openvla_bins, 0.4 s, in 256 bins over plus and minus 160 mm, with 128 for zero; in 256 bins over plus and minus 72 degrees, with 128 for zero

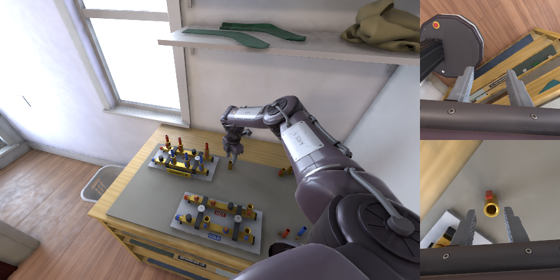R 110 96 901, 0 74 67, 52 57 -63, 39. L -306 424 394, 0 74 67, -54 -56 63, 46. Base. Camera 763, 0 -74 -67

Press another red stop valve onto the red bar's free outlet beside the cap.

128 150 146 128 134 134 92 128 128 128 128 128 128 106 128 128 128
